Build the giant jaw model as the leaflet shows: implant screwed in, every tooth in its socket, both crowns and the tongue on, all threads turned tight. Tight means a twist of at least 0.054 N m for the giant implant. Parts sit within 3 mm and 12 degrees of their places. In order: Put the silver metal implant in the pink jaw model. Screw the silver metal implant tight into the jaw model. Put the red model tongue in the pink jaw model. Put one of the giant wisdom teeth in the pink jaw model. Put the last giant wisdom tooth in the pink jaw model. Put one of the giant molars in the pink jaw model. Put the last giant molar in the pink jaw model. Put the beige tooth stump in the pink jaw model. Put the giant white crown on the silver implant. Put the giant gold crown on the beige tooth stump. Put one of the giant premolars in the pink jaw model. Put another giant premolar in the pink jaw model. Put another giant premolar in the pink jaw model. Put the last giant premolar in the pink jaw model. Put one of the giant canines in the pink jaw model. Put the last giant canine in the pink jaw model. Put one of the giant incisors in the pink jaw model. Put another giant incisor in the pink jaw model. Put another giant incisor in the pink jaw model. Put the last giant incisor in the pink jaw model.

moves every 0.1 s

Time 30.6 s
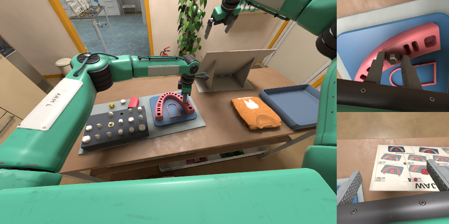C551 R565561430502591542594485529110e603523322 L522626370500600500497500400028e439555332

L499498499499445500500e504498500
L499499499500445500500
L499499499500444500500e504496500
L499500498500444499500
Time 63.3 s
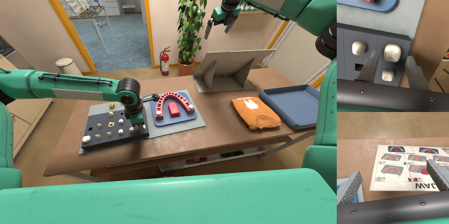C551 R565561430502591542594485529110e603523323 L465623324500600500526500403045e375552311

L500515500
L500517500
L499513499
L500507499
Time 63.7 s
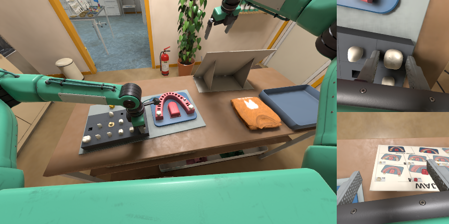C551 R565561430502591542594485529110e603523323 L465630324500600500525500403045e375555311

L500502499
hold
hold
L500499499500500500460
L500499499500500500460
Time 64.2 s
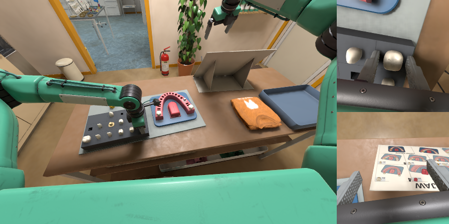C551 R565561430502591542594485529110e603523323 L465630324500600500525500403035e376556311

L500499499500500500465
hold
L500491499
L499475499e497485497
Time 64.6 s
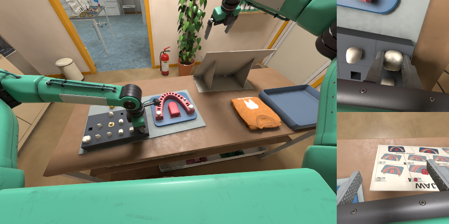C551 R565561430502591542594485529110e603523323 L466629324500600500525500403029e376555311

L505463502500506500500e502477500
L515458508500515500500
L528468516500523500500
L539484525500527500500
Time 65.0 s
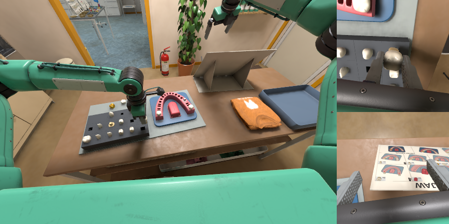C551 R565561430502591542594485529110e603523323 L471614328500600500507500400029e381547314

L545496529500529500500
L548499530501529500500e547503525
L547500529501529500500e549502522
L547500529501529500500e549504519
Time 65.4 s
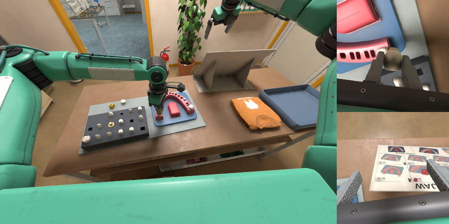C551 R565561430502591542594485529110e603523322 L491613340500600499465499406029e400547324

L547500529501529499500e548506516
L547500530501529499500
L547500530501529499500
L547501530502529499500
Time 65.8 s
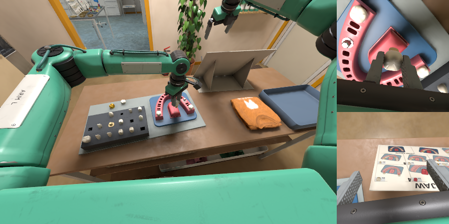C551 R565561430502591542594485529110e603523322 L511614353500600499429499429029e421550330

L542501528502526499500
L535502523501520500500e543505502
L523502515501513500500
L510500506
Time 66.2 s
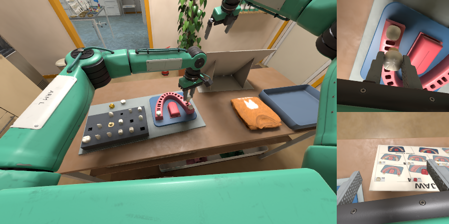C551 R565561430502591542594485529110e603523322 L526615363500600499411499453029e438552331

hold
L498499500
hold
L499504499
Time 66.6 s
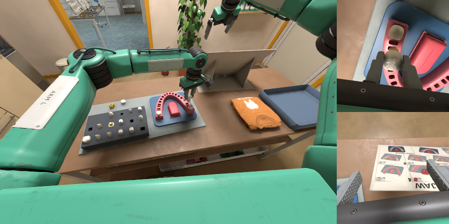C551 R565561430502591542594485529110e603523322 L526615363500600500411500454029e439552332

L499511499
L499515499
L499514499
L499513499
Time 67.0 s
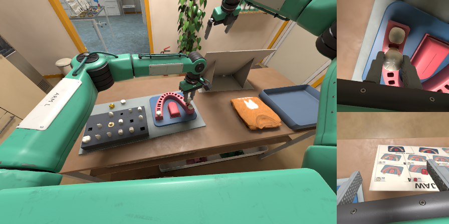C551 R565561430502591542594485529110e603523322 L526620363500600500411500454029e439555332

L499514499
L499514499
L499513500
L499508500
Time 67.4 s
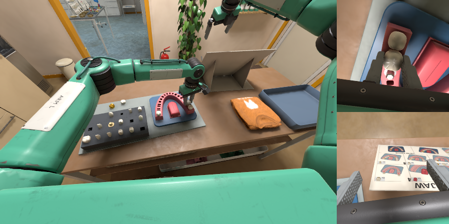C551 R565561430502591542594485529110e603523323 L526626363500600500411500454029e439559332

L499503500
L498500500
hold
hold
L499499499
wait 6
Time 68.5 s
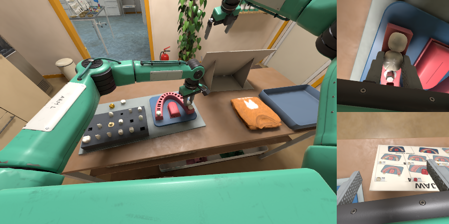C551 R565561430502591542594485529110e603523323 L526627363500600500411500454029e439560332

hold
L499499499500500500516
hold
hold
hold
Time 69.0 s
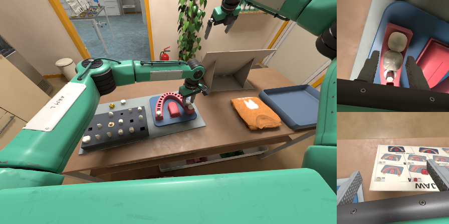C551 R565561430502591542594485529110e603523322 L526627363500600500411500454045e439560332

L499495499
L496483498
L490472496501498500500
L474475489501493500500
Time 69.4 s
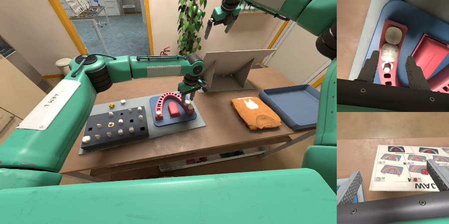C551 R565561430502591542594485529110e603523322 L523620362500600501412500452045e437556332

L459485481500487500500e457491498
L450495477499484499500e448494495
L448500476499483499500e447496492
L448503476499484500500
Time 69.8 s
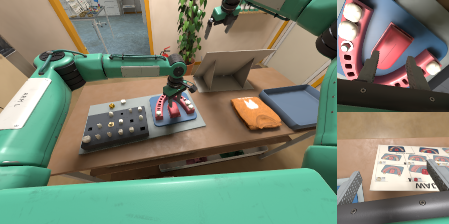C551 R565561430502591542594485529110e603523322 L504618353501600501425501434045e417553330

L448502476499484501500
L448502476499484501500
L448502476500483500500e452500481
L448502476500483500500e450498477
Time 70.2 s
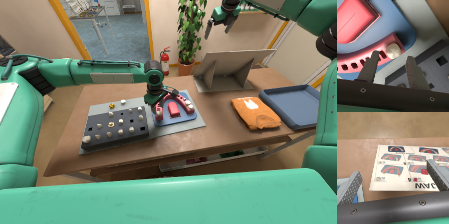C551 R565562430502591542594485529110e603524322 L482619343501600501443501418045e395553323

L449502476499484500500e451499474
L449503476499484500500e453502471
L449502476499484500500e454504468
L449502476499484501500e455502465
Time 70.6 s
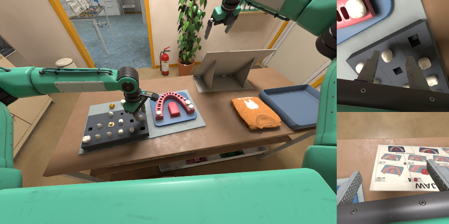C551 R565561430502591542594485529110e603524323 L461620334501600501463501407045e375553310

L449502476499484501500
L449503476499484500500
L449502477500483500500
L449502477500484500500
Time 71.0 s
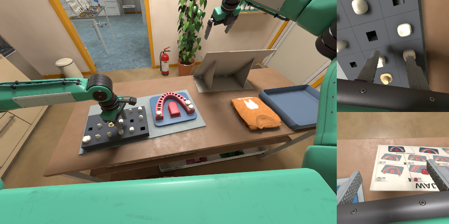C551 R565561430502591542594485529110e604523323 L440621324501600501487501401045e356554292

L449502476500484500500e466503445
L450502476499484500500
L451502477499484501500
L450502477499484501500
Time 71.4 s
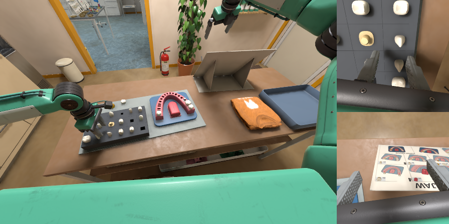C551 R565561430502591542594485529110e603523323 L419622315501600500510500400045e343556267

L452502477500485501500
L458501480500488500500
L469500485500492500500
L484500493
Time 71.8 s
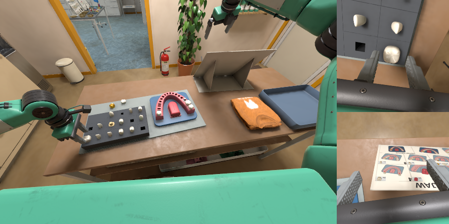C551 R565561430502591542594485529110e604523323 L403623308501600500526500403045e337560243

hold
hold
L501499499
hold
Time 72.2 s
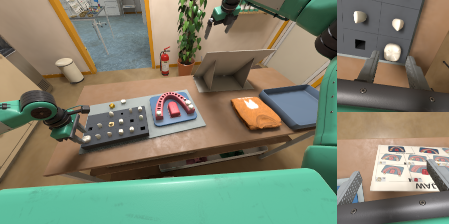C551 R565561430502591542594485529110e603523323 L403623307501600500525500403045e337560242

hold
L501498499
L502498499
hold
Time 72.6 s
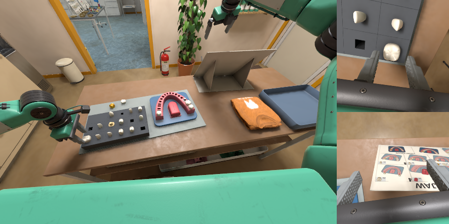C551 R565561430502591542594485529110e603523323 L403623307501600500525500403045e337560242

hold
L501501499
L501509500
L501516500
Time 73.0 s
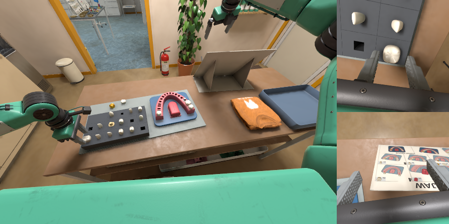C551 R565561430502591542594485529110e603523323 L403625307501600500525500403045e337560242

L500518500
L500514500
L501507500
L501502499
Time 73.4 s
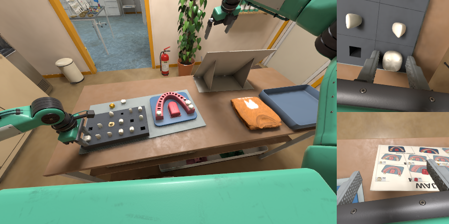C551 R565561430502591542594485529110e603523323 L403630308501600500525500403045e337561243

hold
hold
L501498500500500500460
L501498500500500500460
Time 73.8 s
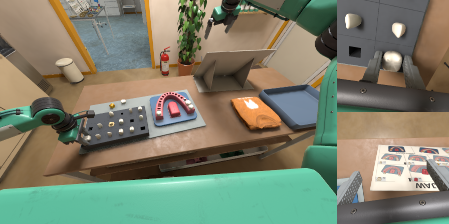C551 R565561430502591542594485529110e603523323 L403630308501600500525500403030e337561243

L500499499500500500464
hold
L501497499
L501484499
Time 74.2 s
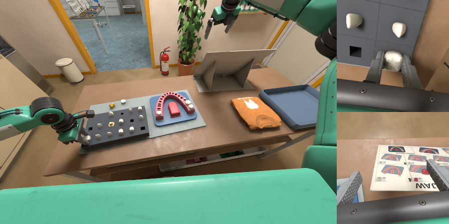C551 R565561430502591542594485529110e603523323 L403629308501600500525500403029e337561243

L502469500500499500500
L508460504500494500500e502489509
L517461509500488500500
L529474518500485501500
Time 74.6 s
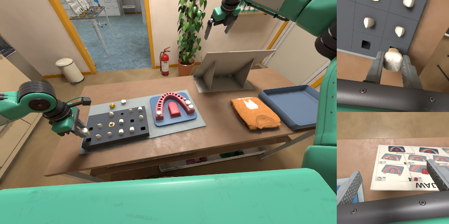C551 R565561430502591542594484529110e604523323 L408615311501600501537500407029e338558247

L539490524499483500500
L544498527500482500500
L544500527500481500500e522490560
L544499527500481499500e526490557
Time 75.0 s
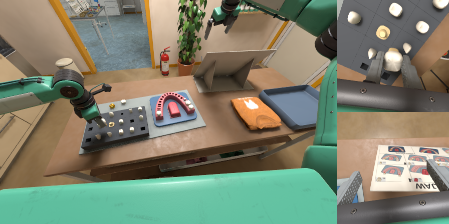C551 R565561430502591542594485529110e603523323 L425614322500600500560500420029e345553272

L544499526500482499500e528493553
L544499527501482500500e531494551
L544500527501482500500e535496549
L543499527500482499500e536496544
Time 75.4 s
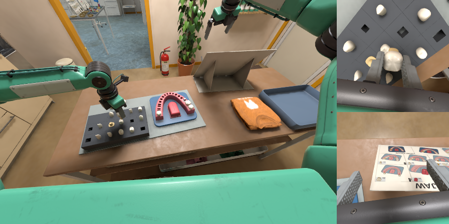C551 R565561430502591542594485529110e603523323 L444614334500600500579500438029e358550293

L544499527500481499500
L543499527501481500500
L544500527501482500500
L543502527501482499500
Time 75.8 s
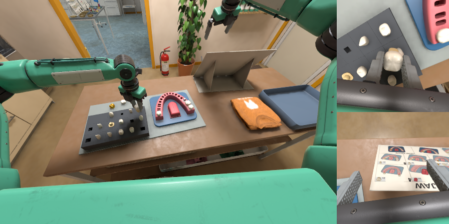C551 R565561430502591542594485529110e603523323 L462615346500600500592500462029e374549310

L543504527500482499500e541501529
L542507526500482499500e543503527
L541508526501482500500e543504524
L535507522501485500500
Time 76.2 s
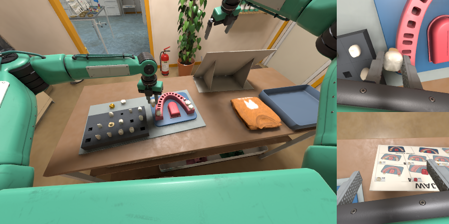C551 R565561430502591542594485529110e603523322 L479618357500600500599500487029e392550321

L526505517501490500500
L514502509501495499500
hold
hold
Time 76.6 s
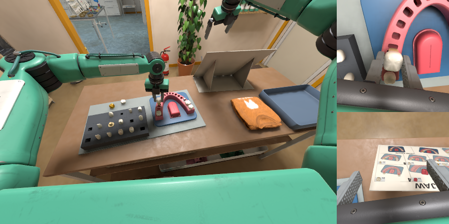C551 R565561430502591542594485529110e603523322 L485619361500600500600500494029e400551325

hold
hold
hold
L499500500
L498500500
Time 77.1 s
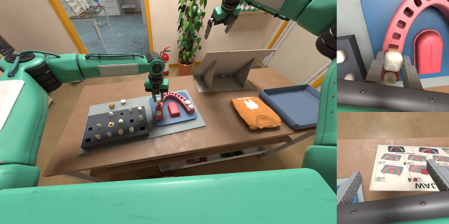C551 R565561430502591542594485529110e603523322 L485619361500600500600500494029e399551325

hold
hold
hold
L500504499
L500509500
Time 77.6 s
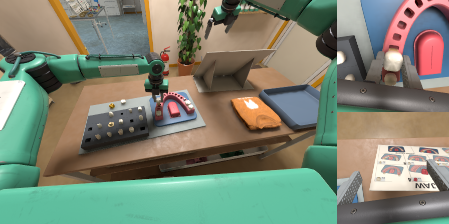C551 R565561430502591542594485529110e603523323 L484620361500600500600500494029e399552325

L500514500
L500515500
L500514499
L500510500
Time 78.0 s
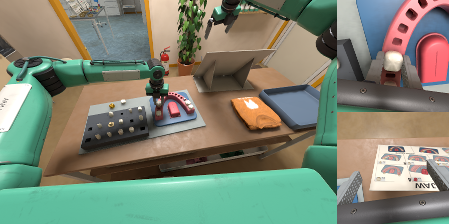C551 R565561430502591542594485529110e603523323 L485626361500600500600500494029e400555325

L500505500
hold
hold
L499500500500500500510
L499500500500500500509
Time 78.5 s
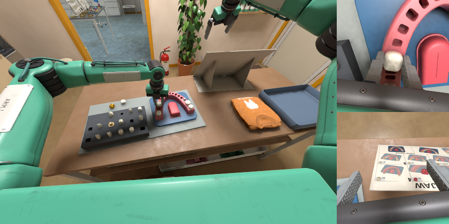C551 R565561430502591542594485529110e603523323 L485627361500600500600500494030e400556325

hold
hold
L498490498
L495475496500502500500e497485498
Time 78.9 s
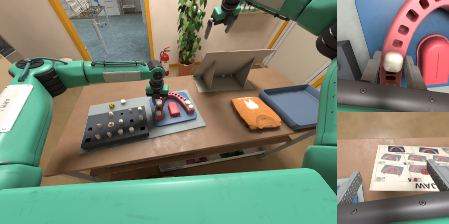C551 R565561430502591542594485529110e603523322 L484626361500600500600500494038e400556325

L484471490500509500500
L467481481501520500500
L453494474500528500500
L448500472500531500500
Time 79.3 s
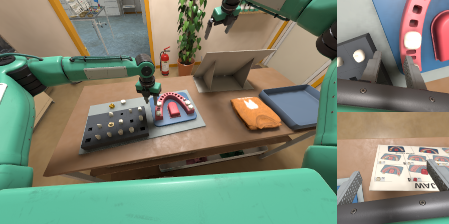C551 R565561430502591542594485529110e603523323 L472619355500600501595500469038e387551319

L448503472500531500500e453501469
L449505472500532501500
L449505472500532501500
L449505472500531501500
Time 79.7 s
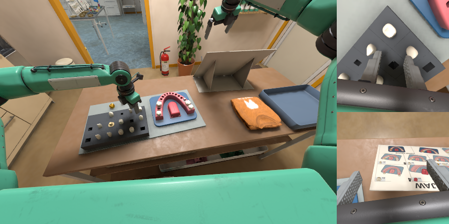C551 R565561430502591542594485529110e603523323 L451620343500600501571500430038e367552304

L449504472500531501500
L449504472500531501500e462503453
L454504475500527500500e469501455
L462503479500520500500e476503461
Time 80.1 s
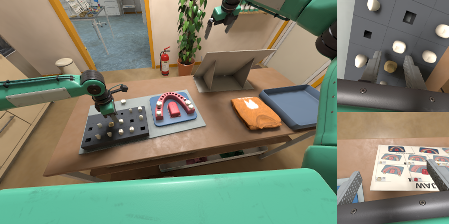C551 R565561430502591542594485529110e604523323 L431622332501600501535501406038e351554284

L475502486499511501500
L489501493499505501500
L498500498
hold
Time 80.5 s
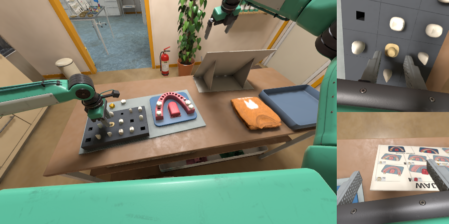C551 R565561430502591542594485529110e603523323 L424623329501600500525500403038e347555277

hold
hold
hold
L501499499
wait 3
L501508500500500500492
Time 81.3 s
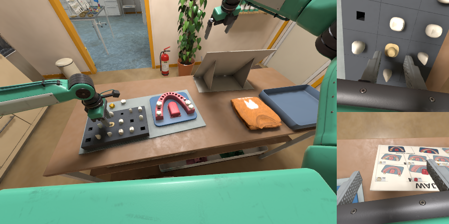C551 R565561430502591542594485529110e603523323 L424623329500600500525500403038e347555277

L501516500
L500517500
L500513501
hold
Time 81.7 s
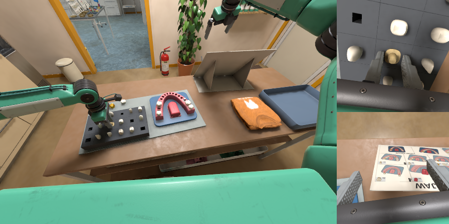C551 R565561430502591542594485529110e603523323 L424629329500600500525499403030e348558278

hold
L500499499501500500500
hold
hold
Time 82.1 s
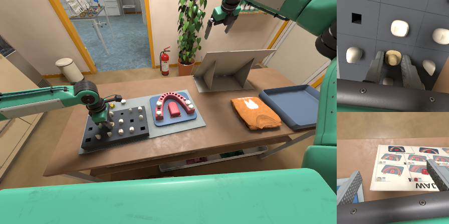C551 R565561430502591542594485529110e603523323 L424630329500600500525500403030e348558278

L501499499500500500470
hold
hold
hold
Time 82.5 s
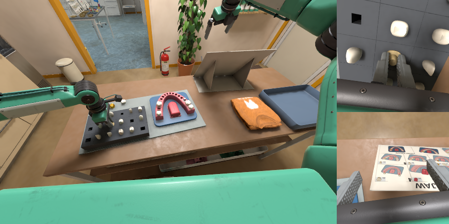C551 R565561430502591542594485529110e603523323 L424630329500600500525500403014e348558278

L500497499
L500485499
L502470500500498500500
L508460502500491500500
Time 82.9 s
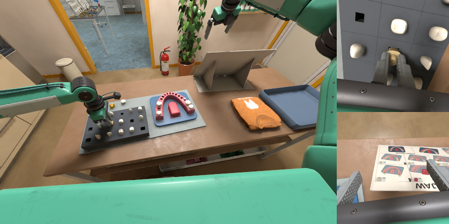C551 R565561430502591542594485529110e604523323 L424624329501600500526500403014e348556278

L517460505500482500500e509482515
L531474511499475500500e520485532
L543488516499472500500e528489543
L549498517500471500500e535493547
